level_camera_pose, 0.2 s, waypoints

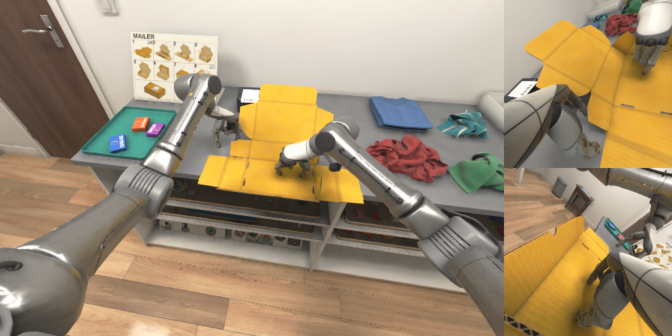R 129 572 525, 1 99 15, -98 -2 19, 34, tips 13 15 133, 17 83 135, 7 47 79, -11 43 70. L -87 536 652, -1 98 -21, -80 -13 -58, 36, tips 13 -15 134, 16 -87 135, 7 -47 81, -11 -43 71. Base. Head 9 46. Camera 590, 0 72 70, 100 0 0
R532643381501599515402498519034t500500500i500500500m500500500r500500500 L478634413499598479420487442036t500500500i500500500m500500500r500500500 B500500500 E500500

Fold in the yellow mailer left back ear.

R532647381499599514402496519035t500500501i500502500 L482632409512599502414512450035t501500499i500501500m500500499r500500501 E501499
